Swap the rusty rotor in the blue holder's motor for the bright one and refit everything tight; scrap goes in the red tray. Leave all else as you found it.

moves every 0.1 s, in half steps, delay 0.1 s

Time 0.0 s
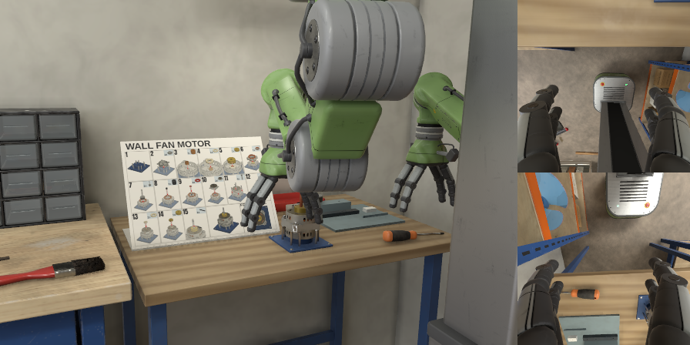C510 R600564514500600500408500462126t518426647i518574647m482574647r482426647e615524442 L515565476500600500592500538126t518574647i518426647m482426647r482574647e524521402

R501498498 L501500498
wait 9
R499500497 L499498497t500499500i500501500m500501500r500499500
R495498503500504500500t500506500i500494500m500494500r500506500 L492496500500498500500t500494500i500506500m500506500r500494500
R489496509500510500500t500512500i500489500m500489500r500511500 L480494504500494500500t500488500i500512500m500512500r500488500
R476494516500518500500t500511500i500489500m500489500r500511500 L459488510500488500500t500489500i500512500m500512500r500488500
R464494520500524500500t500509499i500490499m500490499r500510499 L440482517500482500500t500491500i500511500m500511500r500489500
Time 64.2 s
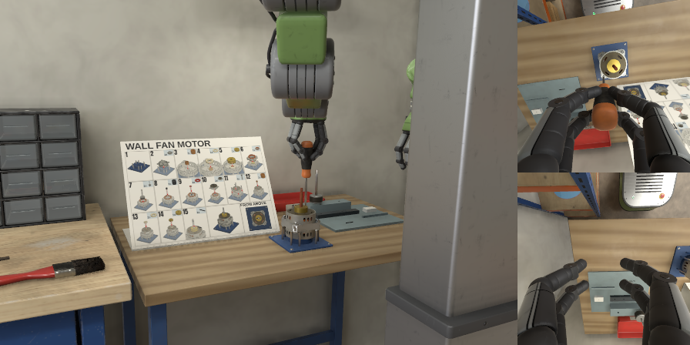C510 R614552570500600500409500459048t519468646i518532647m482532647r482468647e609504495 L536544563500600500410500455008t519513646i518489646m482489646r482512646e526503489

L499502496500386500500i502518492m502517492r502479490
L499502496501386498500i502518492m502517492r502479490
L498502495501386498500i502518492m502517492r502479490
L497502497500384500500i502518492m502517492r502479490
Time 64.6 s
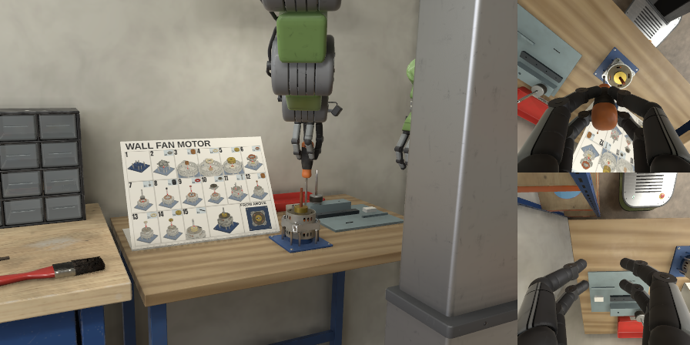C510 R614552571500600500409500459048t519468646i518532647m482532647r482468647e609504495 L536544563500600501472501404008t519513646i518489646m482489646r482512646e526505489

L499502497498384499500i502518492m502517492r502479490
L499500496500394500500i502518492m502517492r502479490
L498492495500432500500i502518492m502517492r502479490
L499484496500480500500i502518492m502517492r502479490
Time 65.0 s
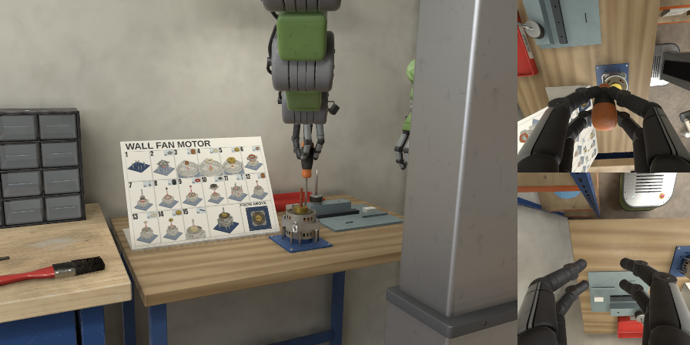C510 R614552571500600500409500459048t519468646i518532647m482532647r482468647e609504495 L536544563500600500540500409008t519513646i518489646m482489646r482512646e526505490

L499484497500540500500i502518492m502517492r502479490
R499496496 L499492496500588500500i502518492m502517492r502479490
L498498493500608500500i502518492m502517492r502479490
L498498493500612500500i502518492m502517492r502479490
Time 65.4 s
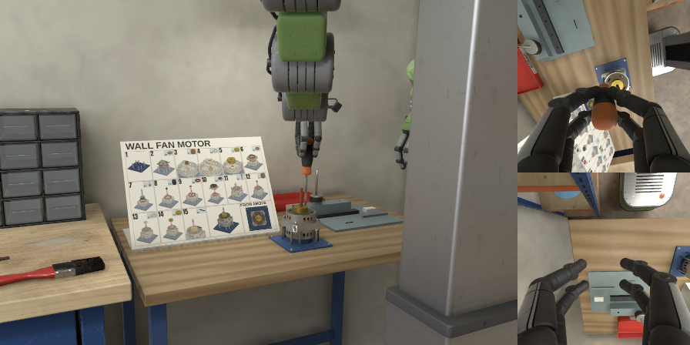C510 R614552571500600500409500459048t519468646i518532647m482532647r482468647e609504495 L536543563500600500491500400008t519513646i518489646m482489646r482512646e526504490

L498496495500612500500i502518492m502517492r502479490
L498498495500612500500i502518492m502517492r502479490
L499498497501612498500i502518492m502517492r502479490
L499498497500612500500i502518492m502517492r502479490
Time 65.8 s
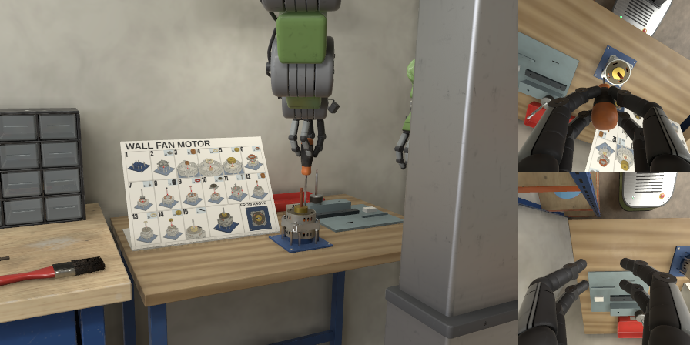C510 R614552571500600500409500459048t519468646i518532647m482532647r482468647e609504495 L536543563500600500420500440008t519513646i518489646m482489646r482512646e526502489

L499496496500612500500i502518492m502517492r502479490e499478497
L498498495500612500500i502518492m502517492r502479490
L498498495500612500500i502518492m502517492r502479490
L497498497500610500500i502518492m502517492r502479490
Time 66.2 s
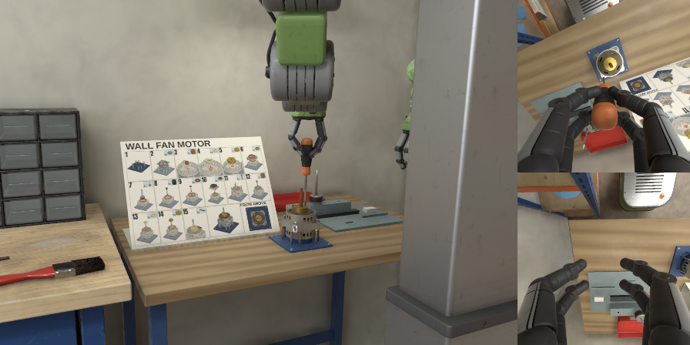C510 R614552570500600500409500459048t519468646i518532647m482532647r482468647e609504495 L535543563500600500402500519008t519513646i518489646m482489646r482512646e526498488

L499496497500610500500i502518492m502517492r502479490
L499498497500612500500i502518492m502517492r502479490
L499498496501612498500i502518492m502517492r502479490
L499498497501612498500i502518491m502517492r502479490
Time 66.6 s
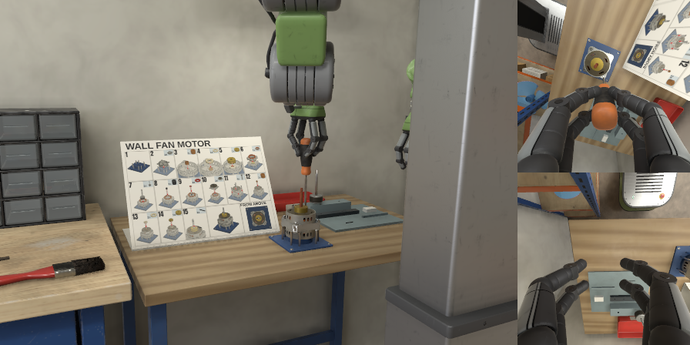C510 R614552571500600500409500459048t519468646i518532647m482532647r482468647e609504495 L535543563500600500447500585008t519513646i518489646m482489646r482512646e526495488

L499496497502612501500i502518491m502517492r502479490
L499496497502612501500i502518492m502517492r502479490
L499498496500612500500i502518492m502517492r502479490
L499498497500612500500i502518492m502517492r502479490
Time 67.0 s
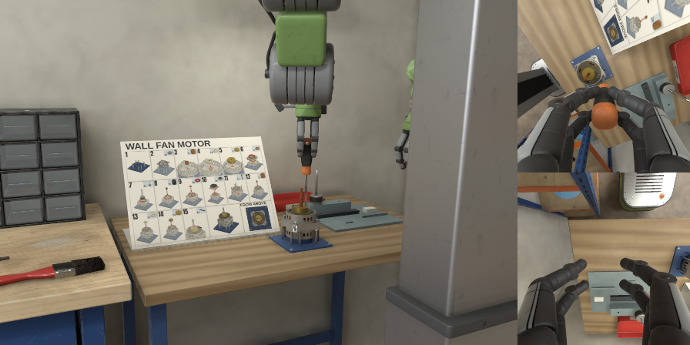C510 R614552570500600500409500459048t519468646i518532647m482532647r482468647e609504495 L535542563500600500527500596008t519513646i518489646m482489646r482512646e526491487

L499498497500612500500i502518492m502517492r502479490
L499498496500610500500i502518492m502517492r502479490
L499500496501598498500i502518492m502517492r502479490
L499504496501578498500i502518491m502517492r502479490
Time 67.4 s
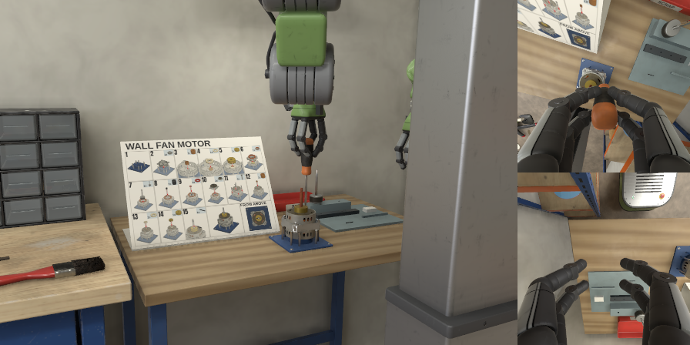C510 R614552571500600500409500459048t519468646i518532647m482532647r482468647e609504495 L535543563500600500587500549008t519513646i518489646m482489646r482512646e526488487

L499508496500546500500i502518491m502517492r502479490
L499510497502512501500i502518491m502517492r502479490
L499508497500472500500i502518492m502517492r502479490
L497502497500446500500i502518492m502517492r502479490
